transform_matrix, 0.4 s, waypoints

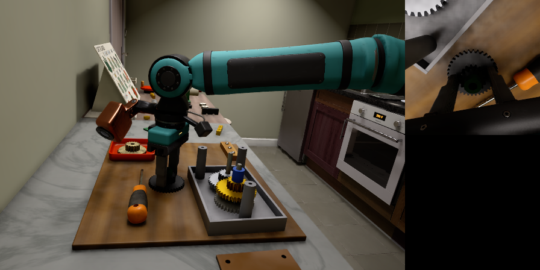R 848 -70 34, 0 0 -100, 30 95 0, 47. Camera 775 509 334, 0 -95 -32, -100 -4 9
matrix: -0.954 0.300 0.005 0.848 0.300 0.954 0.001 -0.070 -0.004 0.002 -1.000 0.034; gripper: 0.047

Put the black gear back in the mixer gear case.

matrix: -0.954 0.300 0.003 0.848 0.300 0.954 0.002 -0.070 -0.003 0.003 -1.000 0.033; gripper: 0.024
